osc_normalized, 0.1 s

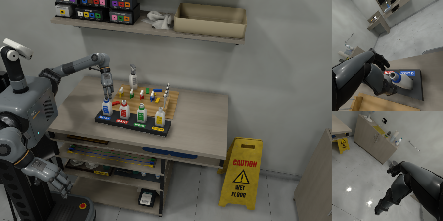R 390 -410 1209, 0 0 -100, 100 0 0, 96, tips 17 -13 122, 29 106 123, 6 107 125, -18 107 121. L 282 445 1013, 2 -2 -100, -51 86 -3, 60, tips 17 -8 124, 27 -85 124, 6 -85 125, -13 -40 67. Base. Camera 858 -987 2051, -11 79 -61, 99 16 4

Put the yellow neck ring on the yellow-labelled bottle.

[0.000, 0.000, 0.000, 0.000, 0.000, 0.000, -1.00, 0.000, 0.000, 0.000, 0.000, 0.000, 0.000, 0.000, 0.000, 0.000, 0.000, 0.000, 0.000, 0.078, 0.098, 0.001, 0.003, 0.000, 0.103, -0.26, 0.000, 0.000, 0.000, 0.000, 0.000, 0.000, 0.000, 0.000, 0.000, 0.000, 0.000, 0.000, 0.000, 0.000, 0.000]
